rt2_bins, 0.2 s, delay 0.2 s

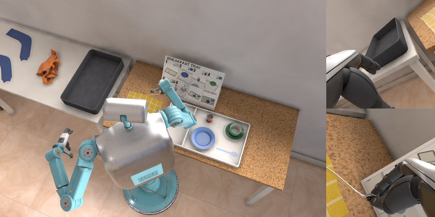R 400 -321 104, -12 4 -99, 93 -34 -13, 0, tips 15 38 124, 22 51 126, 5 52 125. L 298 371 133, 23 -11 -97, -88 40 -26, 96, tips 15 12 123, 21 -106 124, 4 -106 125. Base. Camera -570 19 1847, 43 -15 -89, -39 -92 -4

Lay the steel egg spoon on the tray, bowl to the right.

0 106 97 132 129 132 149 255 128 128 128 128 128 128 128 128 128 128 128 128 128 128 128 0 128 128 128 128 128 128 128 128 128 128 128 128
